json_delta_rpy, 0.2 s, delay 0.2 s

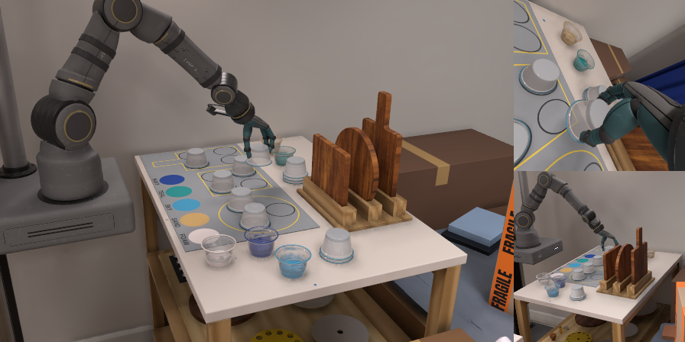R 544 119 110, 4 -10 -99, 94 34 0, 53, tips 12 6 104, 20 72 106, 5 72 106. Base. Camera 53 -1148 616, 33 86 -38, 93 -36 0

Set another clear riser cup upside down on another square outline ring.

{"arm": {"position": {"x": 0.0, "y": 0.4, "z": -20.9}, "grip": 0.48}}
